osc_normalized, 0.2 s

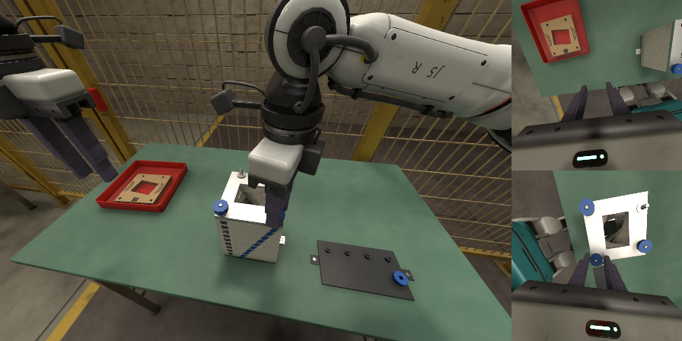R 344 -35 205, 0 0 -100, 90 -43 0, 34. L 388 307 262, 0 0 -100, -14 -99 0, 46. Base. Head 1 41. Camera 154 2 473, 76 1 -65, 2 -100 0

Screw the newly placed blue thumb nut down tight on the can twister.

[0.000, 0.000, 0.000, 0.002, 0.001, 0.008, 0.77, 0.000, 0.000, 0.000, 0.000, 0.000, 0.000, 0.29, 0.000, 0.000, 0.000, 0.000, 0.000]
